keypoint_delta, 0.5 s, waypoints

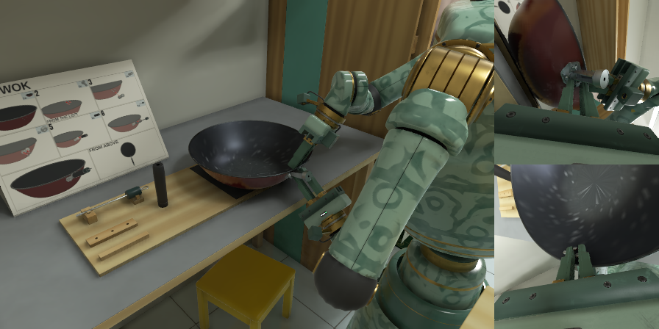R 117 438 765, -53 84 -14, 44 41 79, 9. L 131 463 752, -54 -56 63, 65 -75 -10, 12. Base. Camera 537, 0 50 87, 100 -1 0

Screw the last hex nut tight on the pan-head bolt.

R500500500503502503499498496 L502496499486497484514501512 B500500500
